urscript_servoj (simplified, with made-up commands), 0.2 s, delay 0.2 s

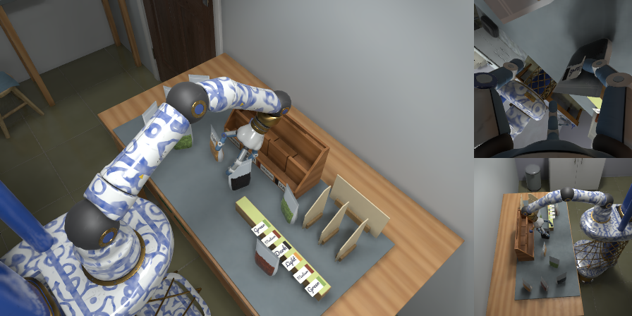R joints -9 61 -17 67 25 91 70, 510 58 140, -56 21 -80, 5 -96 -29, 102, tips 0 -59 146, 51 29 146, -51 30 147. Torso joints 565. Base. Camera 47 -488 1078, 41 46 -79, 74 -67 0
servoj([-0.1638, 1.0623, -0.2926, 1.1636, 0.4295, 1.5943, 1.2304])
rq_move(72)
set_thumb([0.000, -0.059, 0.146])
set_index([0.051, 0.029, 0.146])
set_middle([-0.051, 0.030, 0.147])
set_torso([0.565])
set_base([0.000, 0.000, 0.0000])

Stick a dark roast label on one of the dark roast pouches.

servoj([-0.2033, 1.0504, -0.2924, 1.1743, 0.3235, 1.5678, 1.1002])
set_middle([-0.052, 0.030, 0.147])
set_base([0.000, 0.000, 0.0001])
